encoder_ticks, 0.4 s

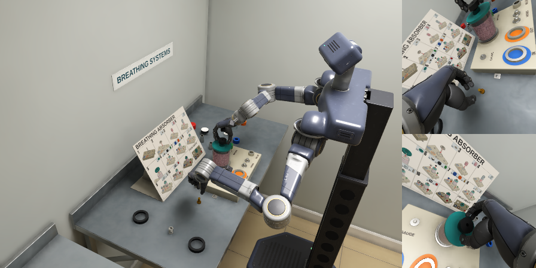R joints 5 75 -82 94 38 -101 90, 483 38 1014, 1 0 -100, 98 -18 1, 47, tips 15 16 124, 24 78 125, 7 78 126, -10 41 64, -21 39 58. L joints 81 65 -89 91 91 -63 -46, 461 317 928, 0 0 -100, -64 77 0, 20, tips 15 -30 124, 24 -64 125, 6 -64 125, -10 -40 66, -21 -39 59. Torso joints 628. Base. Camera 23 1275 1928, 35 -75 -56, -90 -44 3
2104,2905,1119,3115,2477,896,3072,47,15,16,124,24,78,125,7,78,126,-10,41,64,-21,39,58,2965,2792,1031,3082,3085,1327,1523,20,15,-30,124,24,-64,125,6,-64,125,-10,-40,66,-21,-39,59,628,0,0,2048

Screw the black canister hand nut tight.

2155,2901,1114,3151,2491,985,2954,47,15,16,124,24,78,125,7,78,125,-10,40,66,-21,39,59,2965,2792,1031,3084,3084,1327,1525,19,15,-30,124,24,-65,125,6,-64,125,-10,-40,66,-21,-39,60,628,0,0,2048
